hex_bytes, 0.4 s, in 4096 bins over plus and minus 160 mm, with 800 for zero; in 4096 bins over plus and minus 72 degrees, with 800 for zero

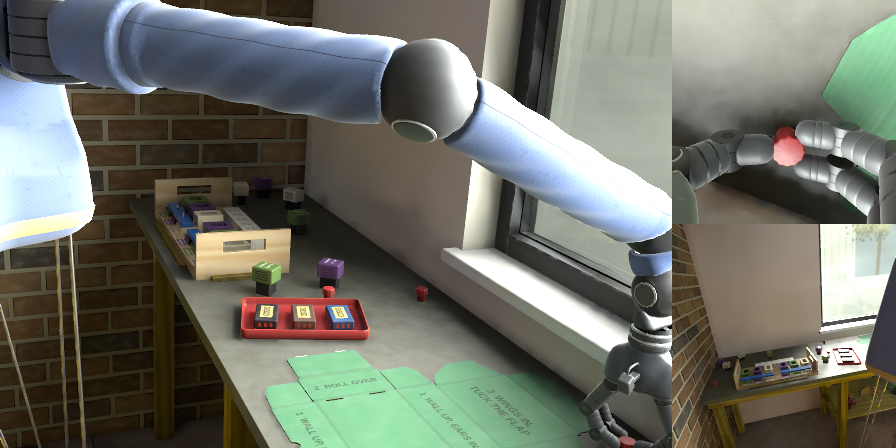R 489 636 1023, 0 100 0, -71 -1 71, 15, tips 0 -19 156, 15 18 158, -15 19 159. Base. Camera 1518, 2 28 96, 100 -6 0

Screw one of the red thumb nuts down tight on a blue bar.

7FF8F64A18027F5785FEC8008157FE8007E78048007EB7FA800800800
